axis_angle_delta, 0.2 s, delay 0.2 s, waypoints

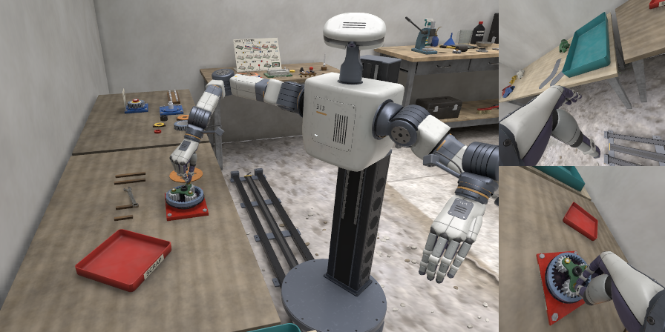R 473 -349 88, 0 0 -100, 97 24 0, 0, tips 15 40 123, 17 51 124, 7 45 63, -10 43 56, -22 42 51. L 408 473 188, 0 0 -100, -100 0 0, 96, tips 15 12 123, 21 -106 124, 4 -106 125, -13 -107 122, -28 -104 102. Base. Camera 1121 652 705, -62 -65 -44, -72 69 -1

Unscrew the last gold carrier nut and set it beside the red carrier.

right position: -0.1 -0.1 0.0; rotation: -0.02 0.01 -1.00 19.0; gripper: 0.1; thumb: 0.0 -0.5 0.1; index: -0.1 0.7 0.1; middle: 0.0 -0.1 0.7; ring: 0.0 -0.1 0.3; little: 0.1 -0.2 0.5
left position: 0.0 0.0 0.0
base: 0.0 0.0 0.0
